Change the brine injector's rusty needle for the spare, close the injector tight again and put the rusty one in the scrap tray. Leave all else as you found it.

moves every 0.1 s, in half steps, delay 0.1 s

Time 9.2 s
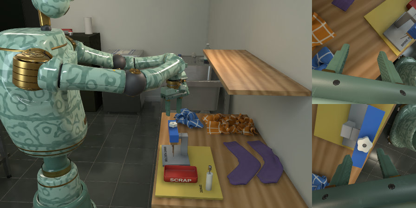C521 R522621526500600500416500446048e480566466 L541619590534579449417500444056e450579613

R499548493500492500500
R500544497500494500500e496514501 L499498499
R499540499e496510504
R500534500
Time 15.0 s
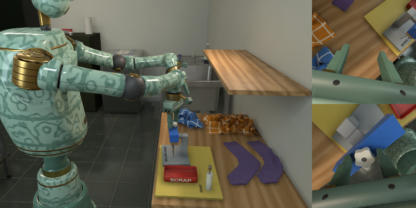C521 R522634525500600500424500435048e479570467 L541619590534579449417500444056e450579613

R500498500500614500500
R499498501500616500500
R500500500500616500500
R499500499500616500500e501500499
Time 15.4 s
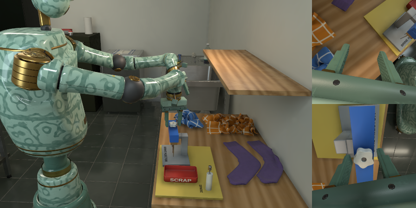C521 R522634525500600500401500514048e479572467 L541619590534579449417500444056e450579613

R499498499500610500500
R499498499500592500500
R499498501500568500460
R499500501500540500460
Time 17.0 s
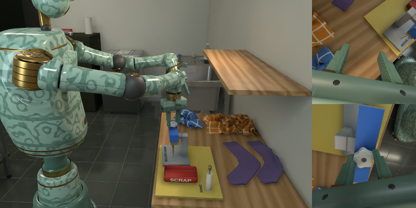C521 R522634525500600500416500445034e480568466 L541619590534579449417500444056e450579613

R499500499500386500500
R500500500500386500500
R500500500500386500500
R500500500500384500500
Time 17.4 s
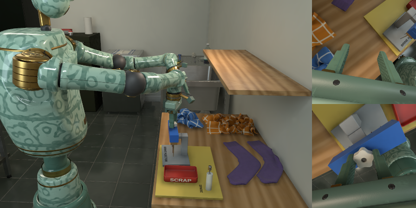C521 R522634525500600500495500400034e480565467 L541619590534579449417500444056e450579613

R500500500500384500500
R500500500500384500500
R500500500500386500500e500498500
R499500501500386500500
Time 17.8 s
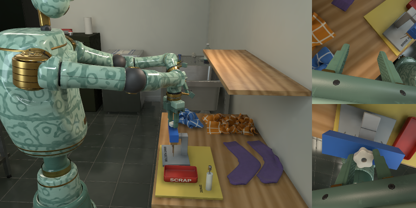C521 R522634525500600500571500429034e481563467 L541619590534579449417500444056e450579613

R499500501500384500500
R499500501500384500500
R499500501500384500500
R499500501500386500500
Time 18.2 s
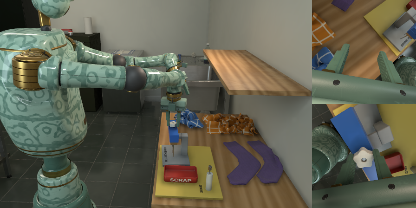C521 R522634525500600500600500495034e481562467 L541619590534579449417500444056e450579613

R499500501500386500500
R497500500500384500500
R497500500501384501500
R497500500499384501500
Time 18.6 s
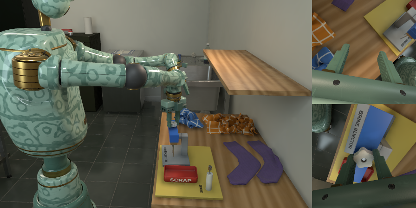C521 R522634525500600500570500571034e481560468 L541619590534579449417500444056e450579613

R497500500500386500500
R497500500500390500500
R497500500499410501500
R497500500499434501500
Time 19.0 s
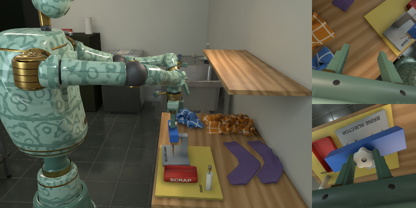C521 R522634525500600500502500600034e481558468 L541619590534579449417500444056e450579613

R497500500500460500500
R497500500500486500514
R497500500500538500500
R499500499500586500500
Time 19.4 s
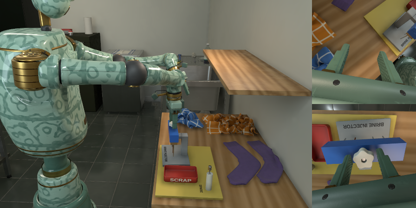C521 R522634525500600500504500600048e481558468 L541619590534579449417500444056e450579613

R500498497500610500500
R500498500500614500500e499512499
R500498500500616500500
R499500499500616500500
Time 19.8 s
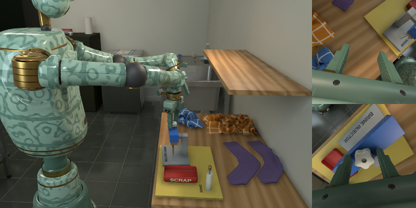C521 R522634525500600500577500564048e481560468 L541619590534579449417500444056e450579613

R499500499500614500500
R500498500499614499500
R500500500499616499500
R499500501500616500500
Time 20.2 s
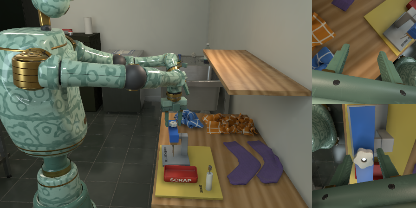C521 R522634525500600500599500486048e481561468 L541619590534579449417500444056e450579613

R497500500500616500500
R499498499499614499500
R500498500499614499500
R500498500500614500500e499516496
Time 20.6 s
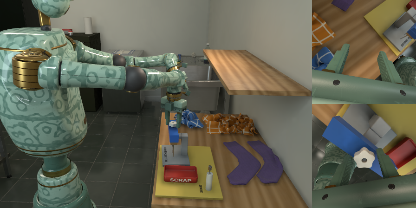C521 R522634525500600500556500417048e481563468 L541619590534579449417500444056e450579613

R497500500501616499500
R499500499499616499500
R500498500499614499500
R499500501500614500500
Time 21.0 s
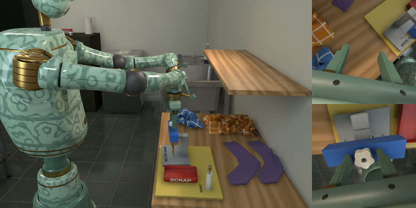C521 R522634525500600500486500401048e480566467 L541619590534579449417500444056e450579613

R497500500500614500500
R499500499500616500500
R500498500500616500500
R500500500500614500500
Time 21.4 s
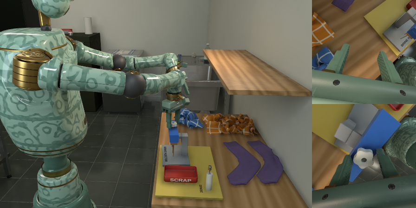C521 R522634525500600500412500453048e480568467 L541619590534579449417500444056e450579613

R497500500499614499500
R499498499499616499500
R499498499500616500500
R500500500500612500500e493520504
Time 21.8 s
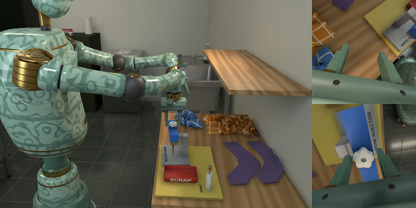C521 R522634525500600500406500534048e479570467 L541619590534579449417500444056e450579613

R500500500500600500500
R499500501500584500460
R499498499500554500460
R497498500500526500465
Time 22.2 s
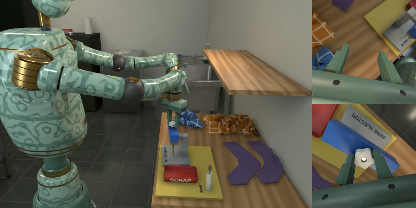C521 R522634525500600500434500575034e478573467 L541619590534579449417500444056e450579613

hold
hold
R497498500500452500500
R497498500500406500500
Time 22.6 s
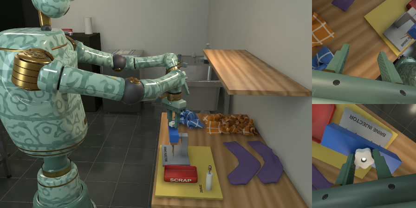C521 R522634525500600500421500561034e479573467 L541619590534579449417500444056e450579613

R497498500500386500500
R497498500500384500500
R499498499500386500500
R499498499500386500500
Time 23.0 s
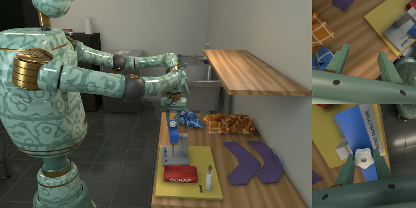C521 R522634525500600500402500483034e480570467 L541619590534579449417500444056e450579613

R499498499500384500500
R499498499500384500500
R499498499500386500500
R499498499500386500500
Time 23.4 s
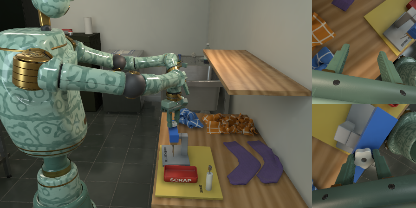C521 R522634525500600500439500421034e480567466 L541619590534579449417500444056e450579613

R500500500500384500500
R500500500500384500500
R500500500500386500500
R500500500500386500500
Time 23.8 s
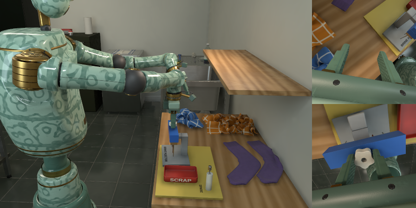C521 R522634525500600500517500402034e481564467 L541619590534579449417500444056e450579613

R500500500500384500500
R500500500500384500500e500498503
R500500500500384500500
R499500501500386500500
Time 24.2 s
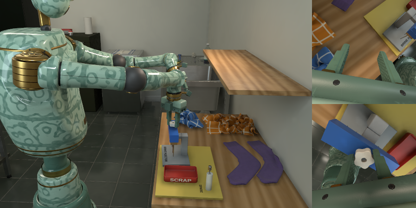C521 R522634525500600500590500456034e481563467 L541619590534579449417500444056e450579613

R499500501500386500500
R499500501500384500500
R499500501500384500500
R499500501500384500500
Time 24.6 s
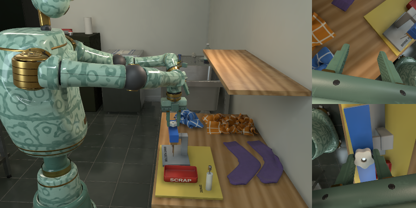C521 R522634525500600500593500538034e481561468 L541619590534579449417500444056e450579613

R499500501499384501500
R497500500499386501500
R497500500501386501500
R497500500500388503500
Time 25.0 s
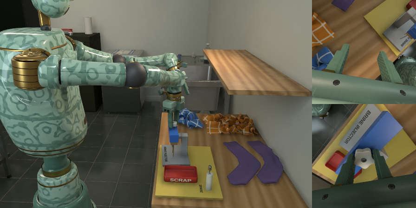C521 R522634525500600500544500590034e481559468 L541619590534579449417500444056e450579613

R497500500499400501500
R497500500500418500500
R497500500500446500500
R497500500500480500514
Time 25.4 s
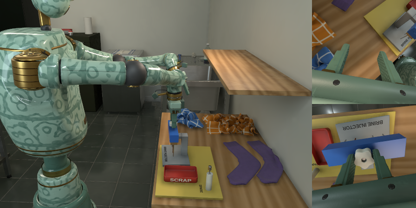C521 R522634525500600500486500599034e481558469 L541619590534579449417500444056e450579613

R497500500500536500500
R497500500500586500500
R499498499500610500500
R499498499500614500500e501512496
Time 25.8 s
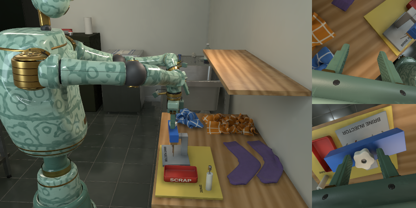C521 R522634525500600500534500594048e481559468 L541619590534579449417500444056e450579613

R500498500499616499500
R500500500499616499500
R500500500500614500500
R499498499500614500500
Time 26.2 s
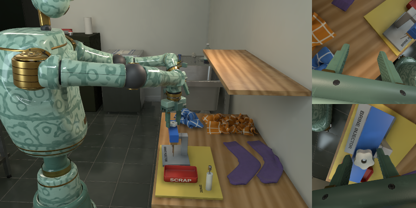C521 R522634525500600500592500538048e481561468 L541619590534579449417500444056e450579613

R499498499500616500500
R499500499499616499500
R500500500499614499500
R499498501499614499500
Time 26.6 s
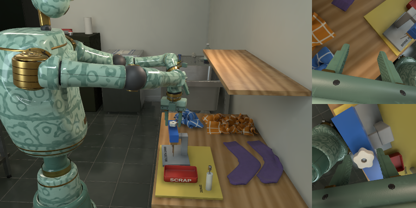C521 R522634525500600500590500457048e481562468 L541619590534579449417500444056e450579613

R500498500501616499500
R499498499501616499500e501516493
R499500499500614500500
R497500500500614500500
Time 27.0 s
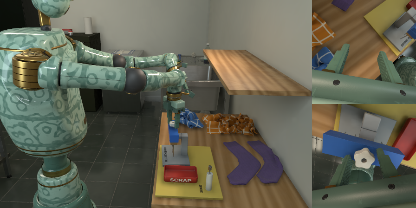C521 R522634525500600500518500402048e481565467 L541619590534579449417500444056e450579613

R500498500499616499500
R500498500499616499500
R499500501500614500500
R497500500500614500500
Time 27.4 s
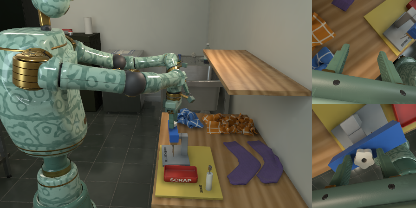C521 R522634525500600500439500421048e480566467 L541619590534579449417500444056e450579613

R499500499500616500500
R499498499500616500500
R500498500500614500500
R500498500500614500500
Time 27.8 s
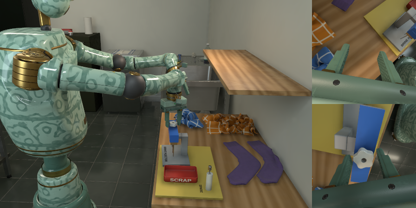C521 R522634525500600500402500482048e480569467 L541619590534579449417500444056e450579613

R499500501500614500500
R497500500500612500500e496520501
R499500499500602500500
R499500499500584500460
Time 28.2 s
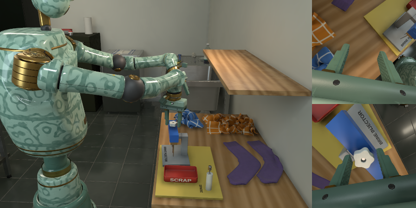C521 R522634525500600500423500564048e479572467 L541619590534579449417500444056e450579613

R500498500500554500460
R499498501500526500464
hold
hold
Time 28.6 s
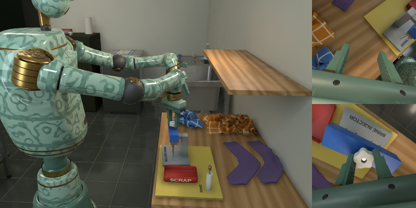C521 R522634525500600500437500577034e479573467 L541619590534579449417500444056e450579613

hold
hold
R499498501500452500500
R499498501500406500500
R499498501500386500500
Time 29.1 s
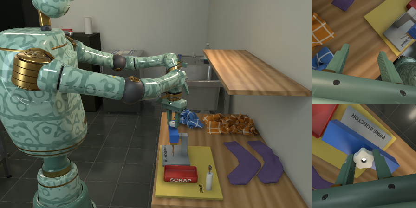C521 R522634525500600500415500553034e479572467 L541619590534579449417500444056e450579613

R499498501500386500500
R499498501500384500500
R499498501500384500500
R499498501500384500500
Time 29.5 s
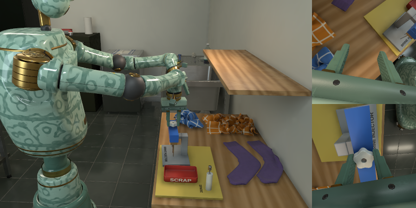C521 R522634525500600500404500472034e480568467 L541619590534579449417500444056e450579613

R499498501500386500500
R497498500500386500500
R497498500500384500500
R499498501500384500500
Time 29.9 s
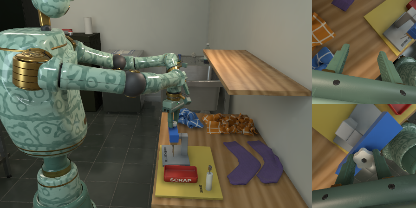C521 R522634525500600500456500410034e481565467 L541619590534579449417500444056e450579613

R499498501500384500500
R499498501500386500500
R499498501500386500500
R497498500500384500500e501498499
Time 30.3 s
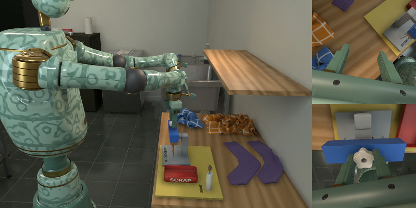C521 R522634525500600500547500412034e481563467 L541619590534579449417500444056e450579613

R497498500501384501500
R497498500499386501500
R497498500500386500500
R497498500501384501500
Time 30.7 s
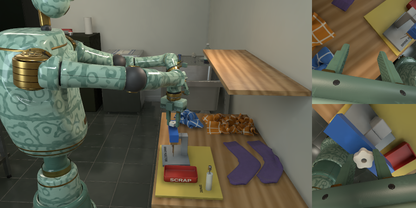C521 R522634525500600500594500466034e481562467 L541619590534579449417500444056e450579613

R497498500500384503500
R497498500500386500500
R497498500500386500500
R497500500499386501500
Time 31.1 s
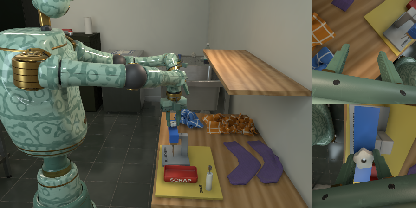C521 R522634525501600500583500556034e481560468 L541619590534579449417500444056e450579613

R497500500499384501500
R497500500500384503500
R497500500499388501500
R499500499500400500500
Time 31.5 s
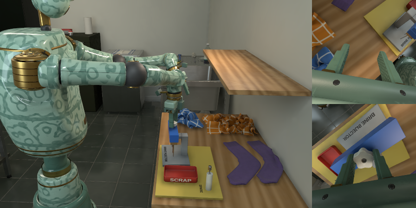C521 R522634525500600500525500597034e481558468 L541619590534579449417500444056e450579613

R499500499500418500500
R499500499499448501500
R497500500499480501514
R497500500500536500500
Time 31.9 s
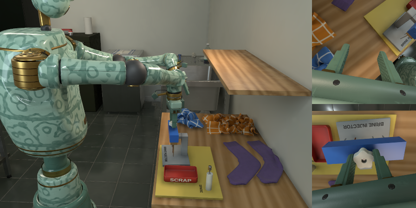C521 R522634525500600500485500599043e481558469 L541619590534579449417500444056e450579613

R499500499500586500500
R501498499500610500500
R500498500499614499500e499512496
R499498501499616499500
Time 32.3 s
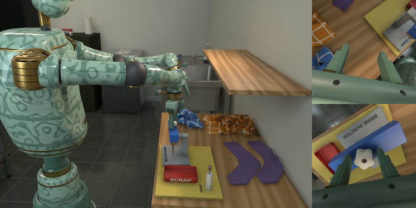C521 R522634525500600500552500585048e481559468 L541619590534579449417500444056e450579613

R499498499500616500500
R499498499500616500500
R499500499500614500500
R500500500499614499500
